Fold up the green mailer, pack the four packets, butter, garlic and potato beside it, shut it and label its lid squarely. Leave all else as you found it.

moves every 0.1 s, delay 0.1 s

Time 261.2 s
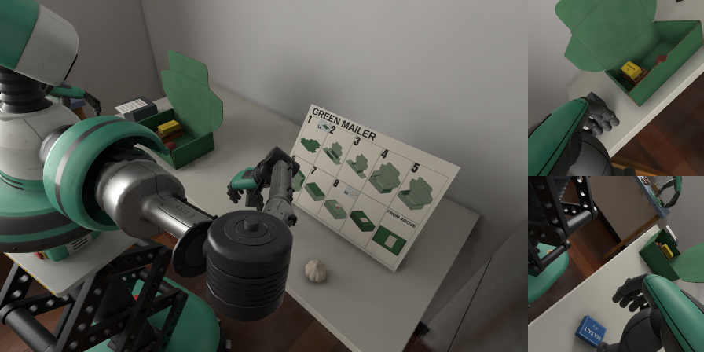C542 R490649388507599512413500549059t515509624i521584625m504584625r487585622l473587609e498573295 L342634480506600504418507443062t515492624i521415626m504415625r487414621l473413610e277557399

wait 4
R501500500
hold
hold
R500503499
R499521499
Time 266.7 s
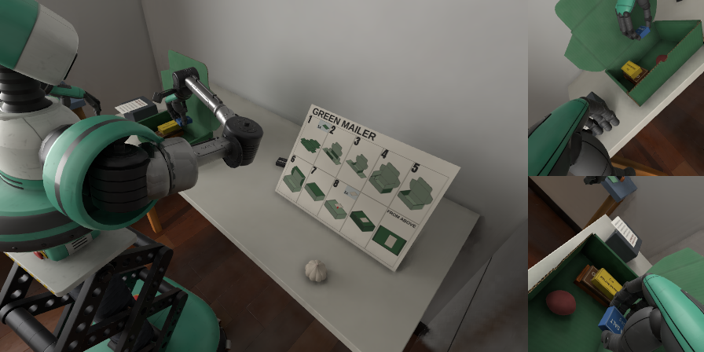C542 R423644485509599509427501568030t515525624i521571625m504569626r488566622l472566609e484604397 L341634480506600504418507443062t515492624i521415626m504415625r487414621l473413610e277557399

R500550503
R502544500
R501533500501500500500e498512496
R501518499e500505498
R501506500t499511497i500496499m500494498r500499500
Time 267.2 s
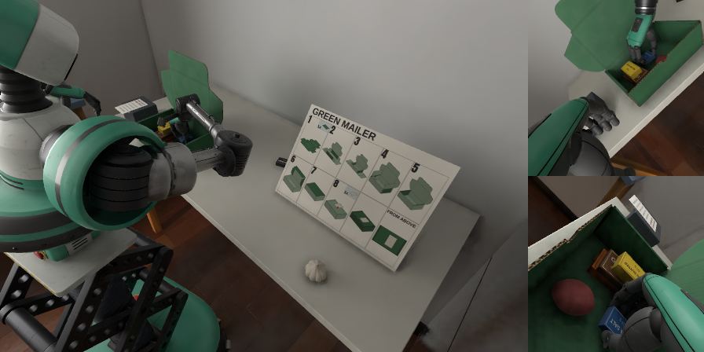C542 R422665487510599510427500569030t515525624i521571625m504568626r488566622l472566609e481611396 L342634480506600504418507443062t515492624i521415626m504415625r487414621l473413610e277557399

Rt499513497
Rt499515496i500495499
Rt500512497i500496499m500495498
Rt500504499i500499500m500498499r500499500
Rt500499500i500501500m500501500r500501500l500501500
Rt500499500i500502500l500502500
Rt500498500i500503500m500502500r500502500l500503500
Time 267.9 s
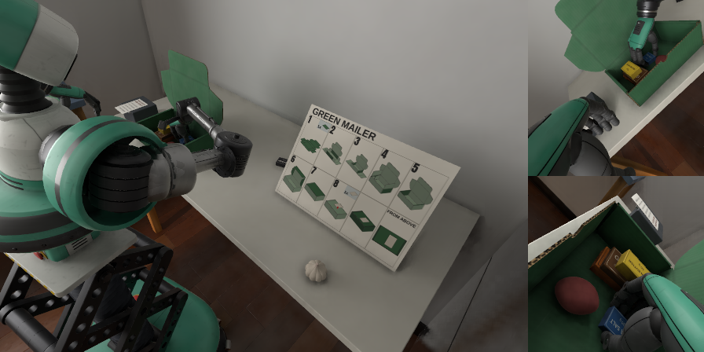C542 R422665487510599510427500569033t515522624i521571625m504569625r488567622l473567609e481611396 L342634479506600504418507443062t515492624i521415626m504415625r487414621l473413610e277557399

Rt500498500i500504500m500503500r500503500l500503500
Rt500495500i500506501m500506500r500507500l500506500
Rt500495500i500507501r500508500l500509500
Rt500495500i500508501
Rt500498500i500509501
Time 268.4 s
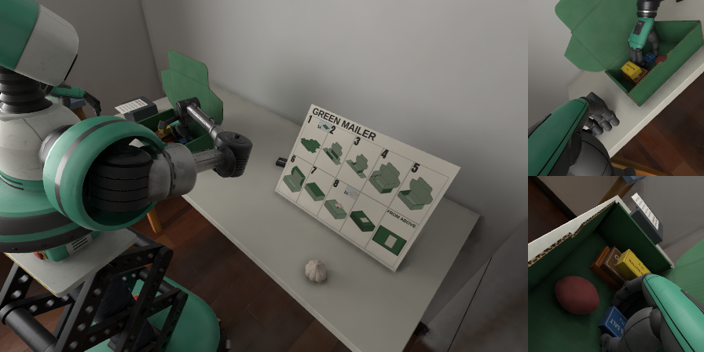C542 R422665487510599510427500569041t515518624i521574625m504575626r488575622l473576609e481611396 L342634479506600504418507443062t515492624i521415626m504415625r487414621l473413610e277557399

R500498500t500500501
R500479500t500501500i501507500
R500456500500500500500i501502500
R501443499i500496500
R504444495500501500500t500496500i500498500m500504500r500504500l500505500e511475501
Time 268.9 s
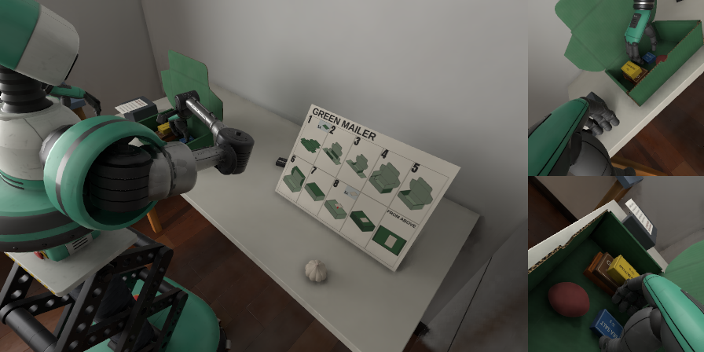C542 R422653487509599510427500569046t515518624i521582626m504576626r488577622l473578609e483606397 L342634480506600504418507443062t515492624i521415626m504415625r487414621l473413610e277557399

R516455480503507502500t500492500i500503500m500508500r500508500l500506500
R529470464505514503500
R541486453507518504500l500504500
R545497450508519503500l500503500
R548504451509519503500
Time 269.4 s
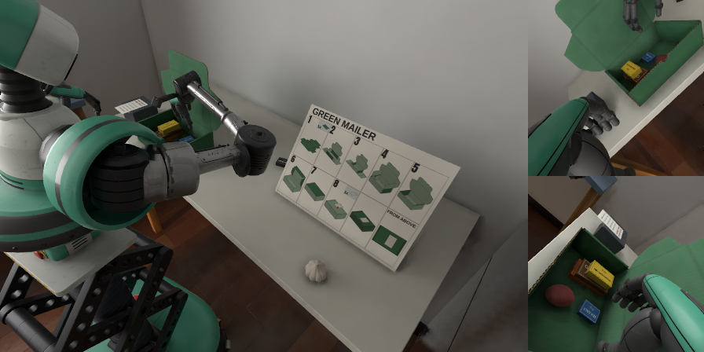C542 R435636472508598518443490582058t515510624i521584626m504583626r487584622l472586609e502603377 L342634480506600504418507443062t515492624i521415626m504415625r487414621l473413610e277557399

R550508455508520502500
R555510464507520500500e520498436
R560512475505520499500e513493446
R564511488501521499500
R566509498497522500500
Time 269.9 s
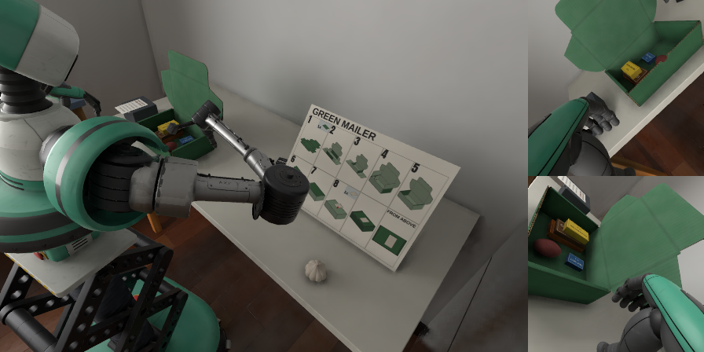C542 R464640454515595527475477594059t515510624i521584626m504584626r488584622l473587609e512603347 L342634479506600504418507443062t515492624i521415626m504415625r487414621l473413610e277557399

R567506506493524501500
R567505509491525502500
R567504511491526504500
R565506510490527505500
R557511507491524505500e498498519
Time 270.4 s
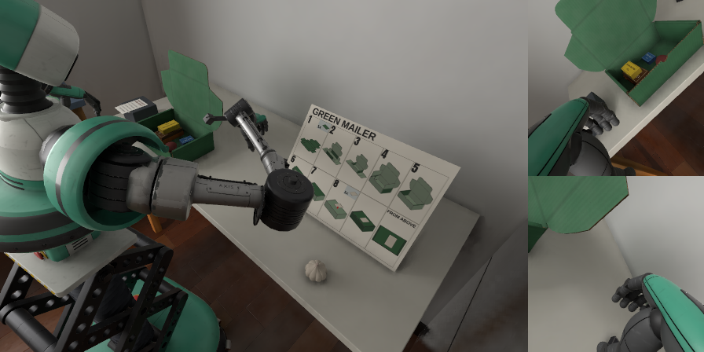C542 R500644457518598506520490597059t515510624i521584626m504584626r488584622l473587609e512602350 L342634480506600504418507443062t515492624i521415626m504415625r487414621l473413610e277557399

R546516505493518504500
R527512503497510502500
R509505501499504501500
hold
hold
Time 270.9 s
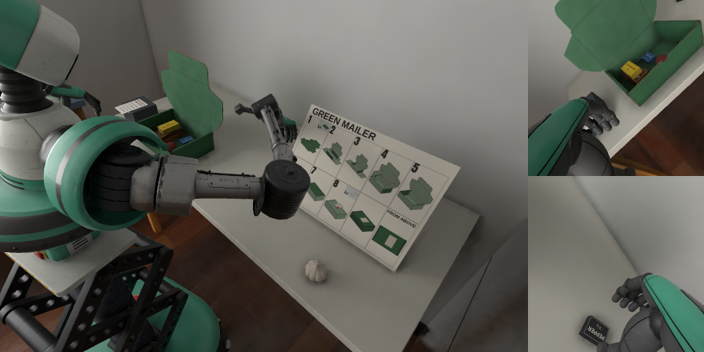C542 R516649459512599494542501591059t515510624i521584626m504584626r488584622l473587609e511602354 L342634480506600504418507443062t515492624i521415626m504415625r487414621l473413610e277557399

hold
hold
R501521499500499500500
R503541498500498500500
R504545497
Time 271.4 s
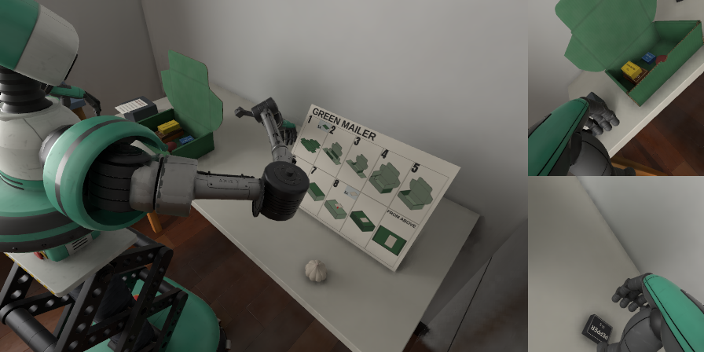C542 R516657458512599494541501591059t515510624i521584626m504584626r488584622l473587609e510604354 L342634480506600504418507443062t515492624i521415626m504415625r487414621l473413610e277557399

R504535498
R502519499
R501506499
R500502499
Rt500504500i500497500m500497500r500497500l500498500
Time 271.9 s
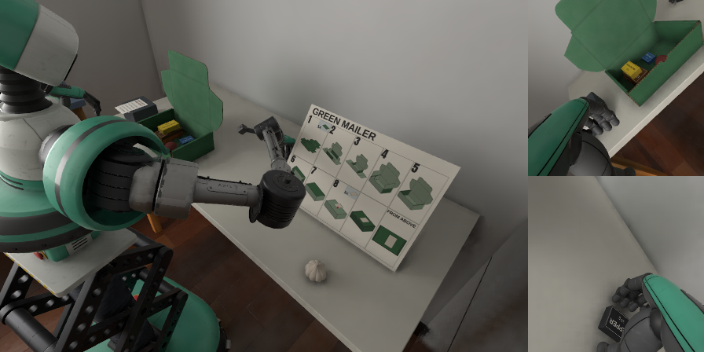C542 R517666458513599495540500592059t515510624i521584625m504584626r488584622l473587609e510608353 L341634479506600504418507443062t515492624i521415626m504415625r487414621l473413610e277557399

Rt500509500i500491500m500491500r500492500l500492500
Rt500513500i500488500m500488500r500488500l500489500
Rt500511500i500488500m500487500r500488500l500489500
R500502498499500500500t500510500i500487500m500487500r500487500l500489500
Rt500509500i500488500m500494500r500494500l500490500
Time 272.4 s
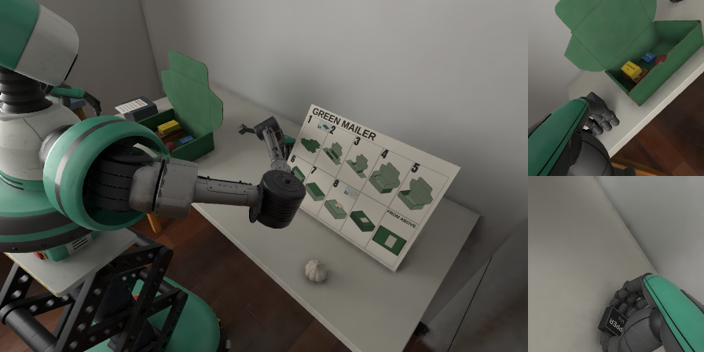C542 R517666458513599495540499592033t515523624i521572626m504569626r487569622l473572609e510608353 L342634479506600504418507443062t515492624i521415626m504415625r487414621l473413610e277557399

Rt500501499i500499499m500499498r500496499l500495500
Rt500509498i500499499m501499498
Rt500515496i500496498m501496498
Rt500516496i500494499
Rt500517496i500491498m500493498l500498500
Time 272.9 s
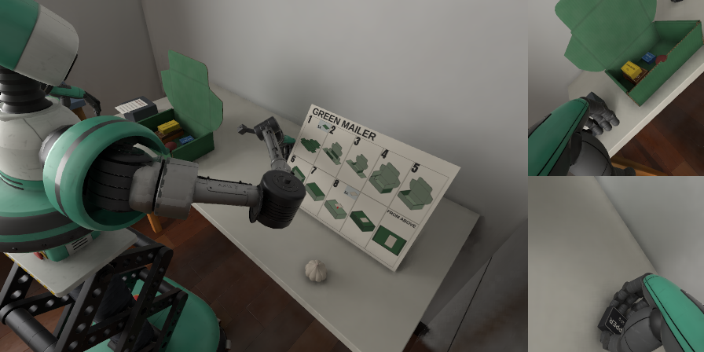C542 R517666458513599495540499592030t516525624i521571625m504569625r487567622l473567609e510608353 L342634479506600504418507443062t515492624i521415626m504415625r487414621l473413610e277557399

R500502499t500516496
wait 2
R500498499
R500480499
R500462499e505485498
R500468500
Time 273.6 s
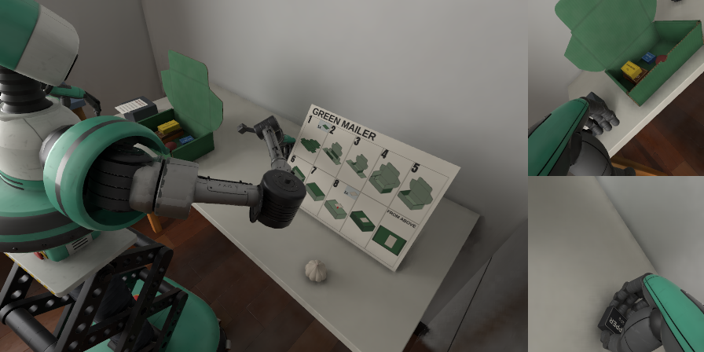C542 R517661458513599495540500591030t516525624i521570625m504568625r487567622l473565609e511605353 L342634480506600504418507443062t515492624i521415626m504415625r487414621l473413610e277557399

hold
R499499500
R500500500
R496499500500498499500
R473495499500489495500t499516496
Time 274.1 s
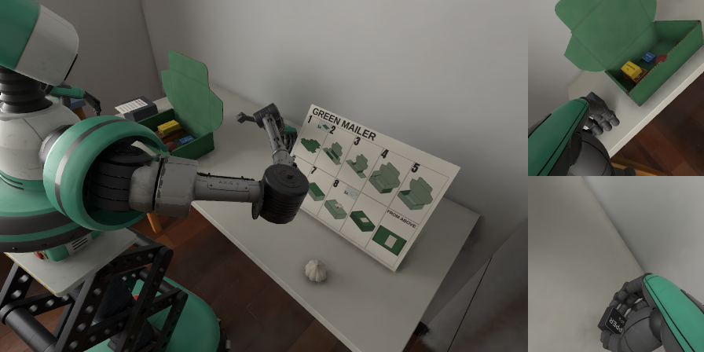C542 R517655458513599494540500592030t516525624i521570625m504568625r487567622l473565609e511604353 L342634480506600504418507443062t515492624i521415626m504415625r487414621l473413610e277557399

R448490498499479491500
R434489495500476489500
R431489493501477490500e500499501
R431490491502479493500e499500504
R432489493503481495500e498503509
